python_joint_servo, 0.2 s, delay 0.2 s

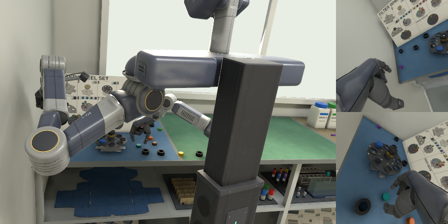R joints 16 32 -54 93 31 -74 -5, 476 29 37, 0 0 -100, 65 76 0, 25, tips 15 19 124, 15 75 125, 6 43 74, -10 41 66, -22 39 60. L joints 103 71 -65 115 77 -83 5, 372 420 217, 0 0 -100, -100 0 0, 54, tips 15 1 124, 15 -94 125, 6 -43 75, -10 -40 66, -21 -39 59. Torso joints 611. Base. Camera -666 556 613, 82 -48 -32, -47 -88 11
right.servo_j([0.273, 0.566, -0.941, 1.616, 0.541, -1.286, -0.089])
right.gripper.move(0.025)
right.move_thumb(0.015, 0.019, 0.124)
right.move_index(0.015, 0.075, 0.125)
right.move_middle(0.006, 0.043, 0.074)
right.move_ring(-0.010, 0.041, 0.066)
right.move_little(-0.022, 0.039, 0.060)
left.servo_j([1.791, 1.231, -1.143, 2.008, 1.350, -1.446, 0.092])
left.gripper.move(0.054)
left.move_thumb(0.015, 0.001, 0.124)
left.move_index(0.015, -0.094, 0.125)
left.move_middle(0.006, -0.043, 0.075)
left.move_ring(-0.010, -0.040, 0.066)
left.move_little(-0.021, -0.039, 0.059)
torso.move(0.611)
base.move(0.000, 0.000, 0.000)

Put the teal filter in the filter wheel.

right.servo_j([0.277, 0.545, -0.947, 1.594, 0.531, -1.255, -0.108])
right.gripper.move(0.018)
right.move_thumb(0.015, 0.024, 0.124)
right.move_index(0.015, 0.071, 0.125)
right.move_middle(0.006, 0.044, 0.074)
right.move_ring(-0.010, 0.040, 0.065)
right.move_little(-0.021, 0.039, 0.060)
left.gripper.move(0.055)
left.move_middle(0.006, -0.044, 0.074)
